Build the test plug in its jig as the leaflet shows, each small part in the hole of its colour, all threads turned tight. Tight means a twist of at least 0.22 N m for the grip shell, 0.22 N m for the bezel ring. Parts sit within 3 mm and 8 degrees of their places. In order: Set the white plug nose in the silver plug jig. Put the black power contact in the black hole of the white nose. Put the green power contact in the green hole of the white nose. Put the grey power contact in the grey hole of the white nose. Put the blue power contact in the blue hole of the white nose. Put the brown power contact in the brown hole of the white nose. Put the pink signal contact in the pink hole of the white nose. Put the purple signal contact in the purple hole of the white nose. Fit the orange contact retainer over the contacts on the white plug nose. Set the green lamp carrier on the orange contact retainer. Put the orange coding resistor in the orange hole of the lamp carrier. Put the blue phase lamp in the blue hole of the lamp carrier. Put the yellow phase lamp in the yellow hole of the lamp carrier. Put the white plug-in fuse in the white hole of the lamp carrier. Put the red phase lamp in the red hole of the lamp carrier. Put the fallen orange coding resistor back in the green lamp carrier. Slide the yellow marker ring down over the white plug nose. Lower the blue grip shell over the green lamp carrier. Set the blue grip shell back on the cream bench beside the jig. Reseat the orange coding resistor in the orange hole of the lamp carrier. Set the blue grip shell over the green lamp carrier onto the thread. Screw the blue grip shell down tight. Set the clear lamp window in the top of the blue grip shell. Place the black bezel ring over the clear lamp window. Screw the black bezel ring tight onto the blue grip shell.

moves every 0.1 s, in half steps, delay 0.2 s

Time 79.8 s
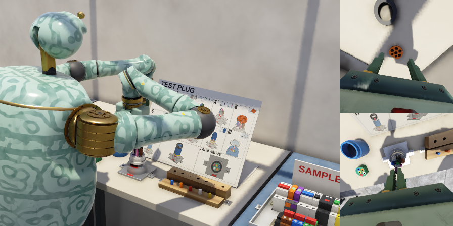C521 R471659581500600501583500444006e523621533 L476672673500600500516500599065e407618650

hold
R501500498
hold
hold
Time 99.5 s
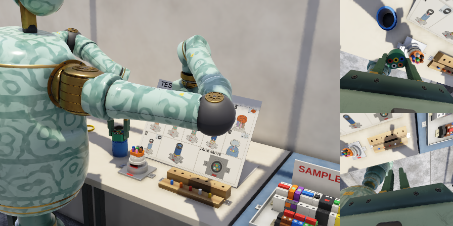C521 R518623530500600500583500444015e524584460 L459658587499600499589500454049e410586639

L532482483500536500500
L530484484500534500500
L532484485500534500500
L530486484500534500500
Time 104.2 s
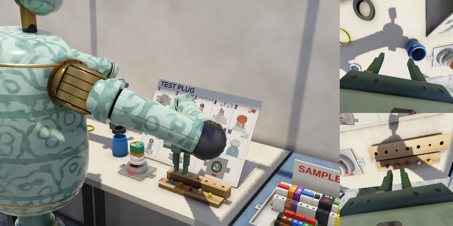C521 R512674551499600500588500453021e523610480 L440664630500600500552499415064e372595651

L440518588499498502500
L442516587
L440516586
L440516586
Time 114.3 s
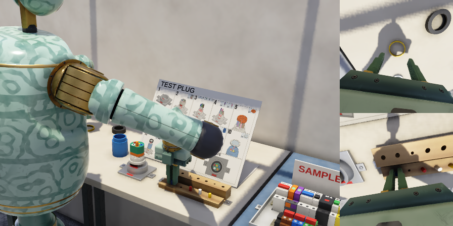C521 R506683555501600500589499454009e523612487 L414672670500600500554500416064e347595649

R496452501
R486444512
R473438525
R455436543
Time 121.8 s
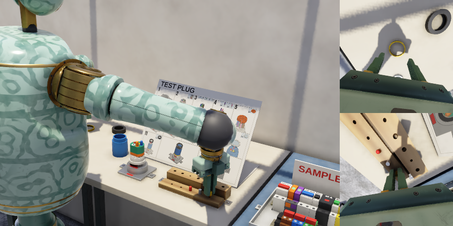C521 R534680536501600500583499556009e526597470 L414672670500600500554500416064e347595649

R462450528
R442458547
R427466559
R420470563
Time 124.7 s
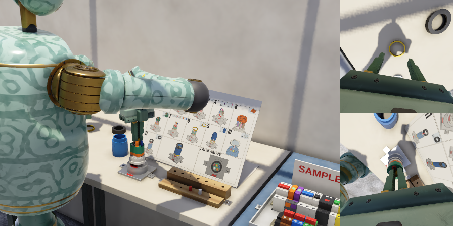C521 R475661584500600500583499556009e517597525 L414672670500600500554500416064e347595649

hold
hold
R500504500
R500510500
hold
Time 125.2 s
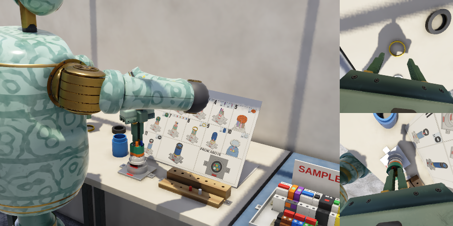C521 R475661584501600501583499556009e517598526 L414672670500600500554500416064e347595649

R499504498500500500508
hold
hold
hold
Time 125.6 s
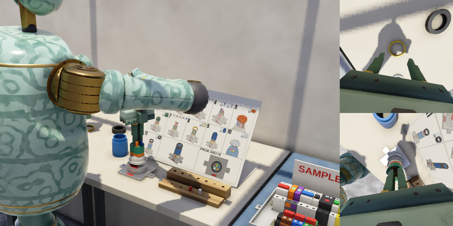C521 R475662584501600500583499556017e516598526 L413672670500600500554500416064e347595649

hold
hold
R500478500
R506458495500498500504e508482494
R526458477500488500500
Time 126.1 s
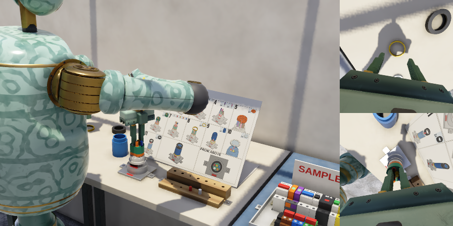C521 R475662584500600500583499556017e517597526 L414672670500600500554500416064e347595649

R550474453500476500500
R569496439500470500500
R575516433498468499500
R577528434498466499500
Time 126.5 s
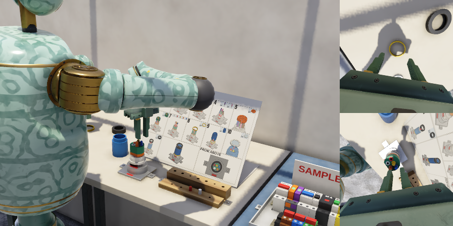C521 R483655578501600501575499566021e523592514 L413672670500600500554500416064e347595649

R574532435500466500500
R574536435500468500500
R574538435498468499500
R574538435498466499500
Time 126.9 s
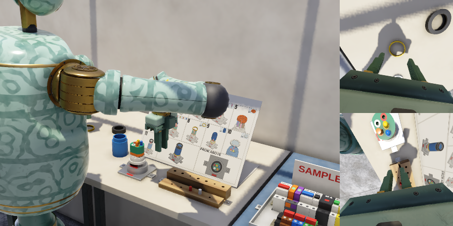C521 R500661563501600501556499583021e528591495 L413672670500600500554500416064e347595649

R572534436500468500500
R572534436500468500500
R568536441500470500500
R548540458500480500500
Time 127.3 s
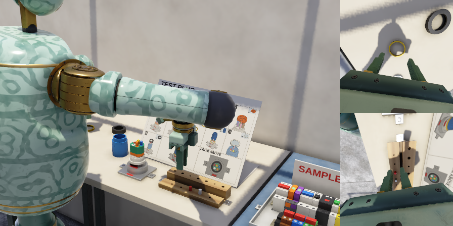C521 R517670548500600500533500594021e528591479 L414672670500600500554500416064e347595649

R527544475498488499500
R511548491499494498500
R502548499
R498530499
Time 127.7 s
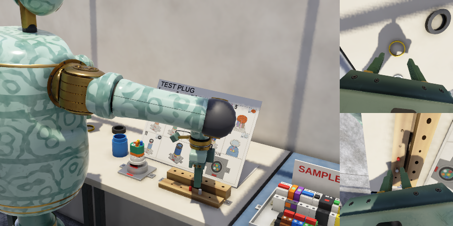C521 R526679540500600500519500598021e527594475 L414672670500600500554500416064e347595649

hold
hold
R500498500
hold
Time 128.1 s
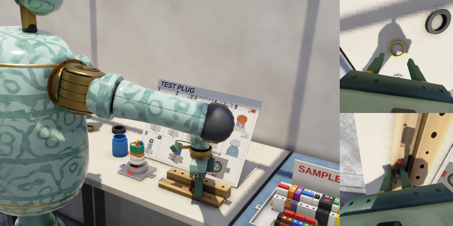C521 R526685540501600500519500598021e527596476 L414672670500600500554500416064e347595649

hold
hold
R499500502502500501500
R501500502502500501487
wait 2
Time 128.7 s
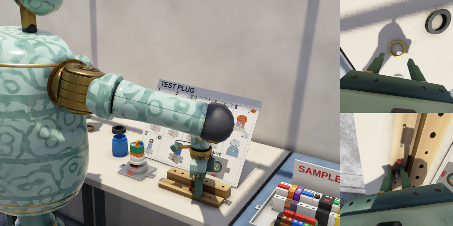C521 R527685541501600500519500598012e527596476 L414672670500600500554500416064e347595649

hold
R498496499
R500484500500500500497
R500472500
R498462499
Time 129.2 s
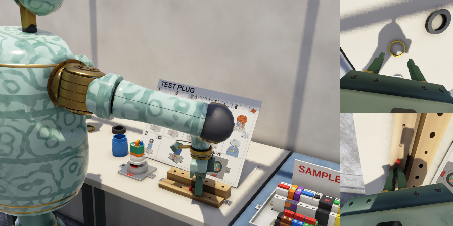C521 R527684541501600500519500598009e527596476 L414672670500600500554500416064e347595649

R496454501
R484450510
R468452524
R446458540
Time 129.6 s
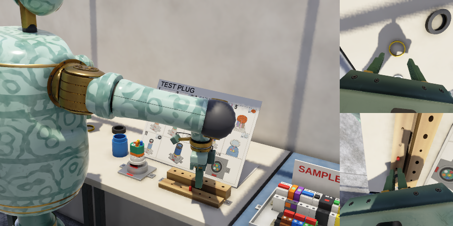C521 R526675541501600501519499598009e528591474 L414672670500600500554500416064e347595649

R430466550
R425470554
R425472554
R425470554
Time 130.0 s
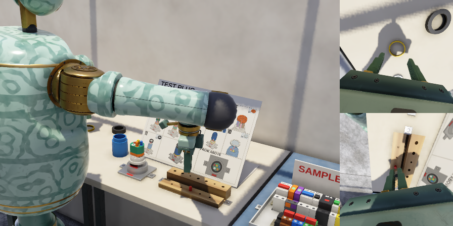C521 R513666551501600501519499598009e529590485 L413672670500600500554500416064e347595649

R425470554
R425472552
R425470554
R425470554
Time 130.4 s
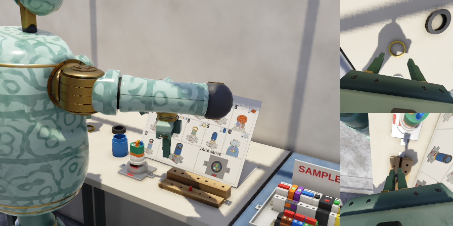C521 R496660563501600501519499598009e527589502 L414672670500600500554500416064e347595649

R427472553
R430474550
R436478545
R452496533
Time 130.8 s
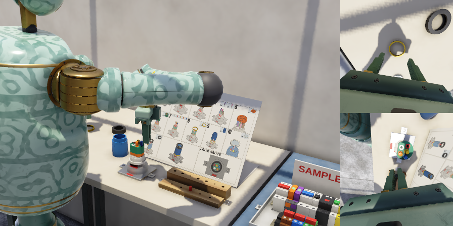C521 R480654575501600501519499598009e522587519 L414672670500600500554500416064e347595649

R473518519
R489534507
R498540501
R500524500
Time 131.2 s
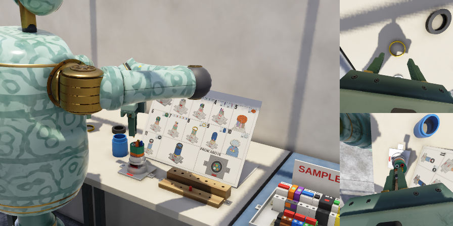C521 R471655581500600500519499598009e517590527 L413672670500600500554500416064e347595649

hold
R501500498
hold
hold
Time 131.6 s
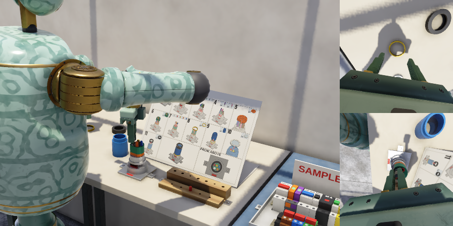C521 R471659581500600501519499598009e517592527 L413672670500600500554500416064e347595649

hold
R500500500
R500504500
R500506500
R500506500
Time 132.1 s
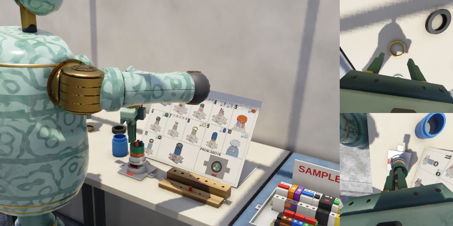C521 R471660581500600501519499598009e517592527 L413672670500600500554500416064e347595649

R501504498
hold
hold
hold
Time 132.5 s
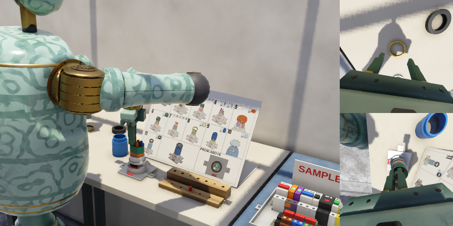C521 R471661581500600501519499598009e517592527 L413672670500600500554500416064e347595649

R498506499
R498510499
R500508500
R500502500500500500509
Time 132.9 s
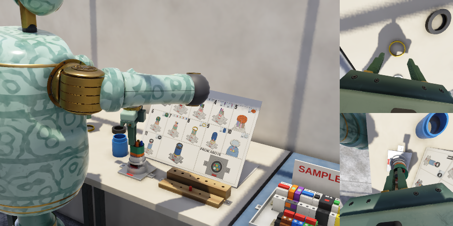C521 R471662581500600501519499598009e517593527 L413672670500600500554500416064e347595649

hold
hold
hold
hold
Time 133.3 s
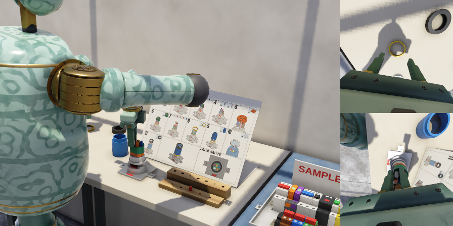C521 R471662581500600501519499598018e517593527 L414672670500600500554500416064e347595649

hold
hold
hold
hold
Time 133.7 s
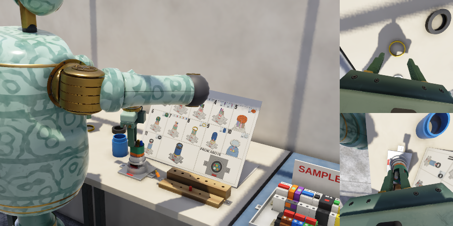C521 R471662581500600501519499598018e517593527 L414672670500600500554500416064e347595649

hold
hold
hold
hold
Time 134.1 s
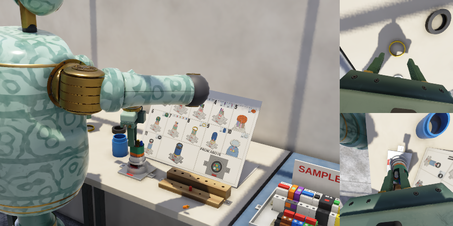C521 R471662581500600501519499598018e517593527 L414672670500600500554500416064e347595649

hold
hold
R501478498
R504458495500502500503e509482492
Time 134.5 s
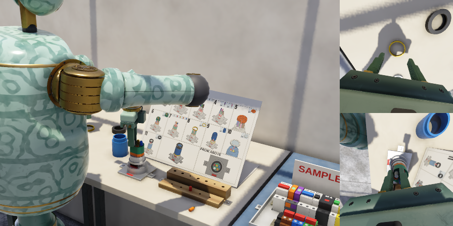C521 R471662581500600501519499598018e517593527 L414672670500600500554500416064e347595649

R525458480500512500500
R547472464500524500500
R562494454500534500500
R570514448500538500500
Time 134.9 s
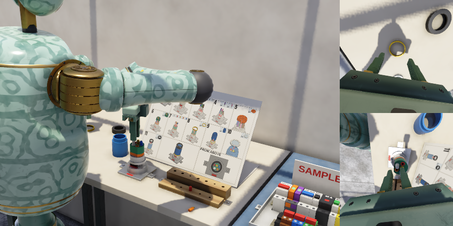C521 R476654577500600501528499596021e521590521 L413672670500600500554500416064e347595649

R571524446500538500500
R570530448500538500500
R570536448498538499500
R570538448498538499500
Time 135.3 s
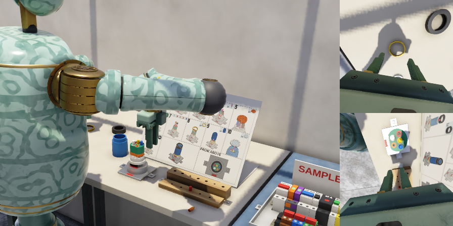C521 R492659566500600501555499583021e527592503 L413672670500600500554500416064e347595649

R570538448500538500500
R570536450500536500500
R568536450498536499500
R565538451499536498500
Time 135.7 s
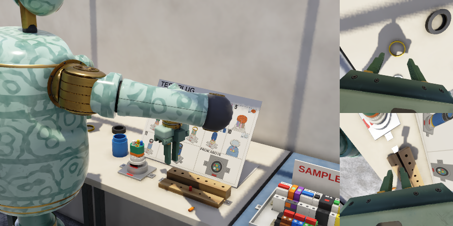C521 R508668555500600501577499564021e528596487 L414672670500600500554500416064e347595649

R548542465501526498500
R530546478500516500500
R514550490500508500500
R502550499
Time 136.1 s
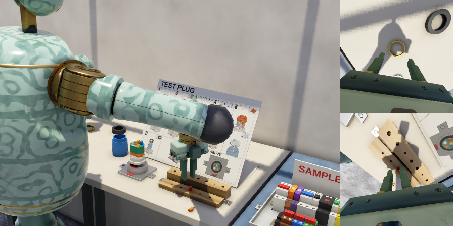C521 R519677546500600500588500547021e527599478 L414672669500600500554500416064e347595649

R500530500
R500508500
R498500499
hold
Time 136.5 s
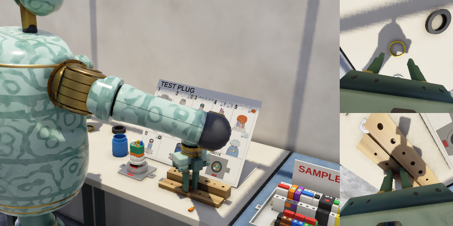C521 R520685546501600500589500546021e526603479 L414672670500600500554500416064e347595649

hold
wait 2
R498498499500500500487
hold
R498500499
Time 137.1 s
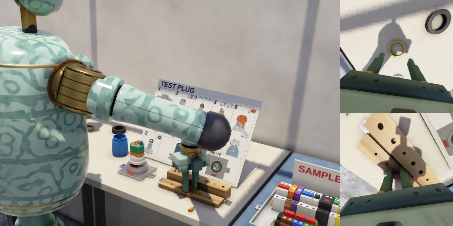C521 R520685546501600500589499546019e526603479 L414672670500600500554500416064e347595649

hold
R498498499
R498486499500500500497
R500470500
R500458500
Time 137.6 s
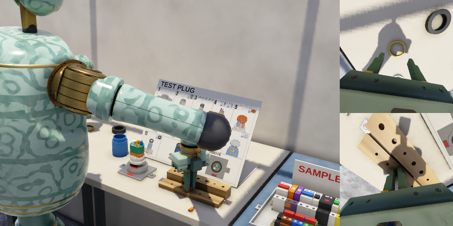C521 R519683546501600500589499546009e526602479 L414672670500600500554500416064e347595649

R498452501
R484448512
R467446527
R447450544
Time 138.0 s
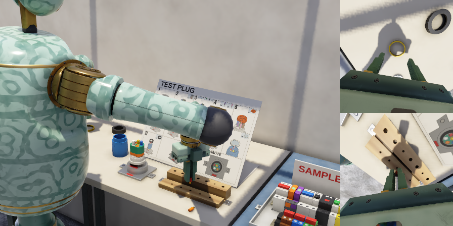C521 R518673547501600500589499546009e527598478 L414672669500600500554500416064e347595649

R432454557500500500500
R427456561
R429460562
R427460561
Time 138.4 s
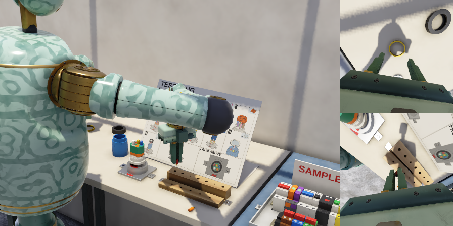C521 R504663559501600501589499546009e528595491 L413672670500600500554500416064e347595649

R427460561
R427464561
R426468565
R429478562
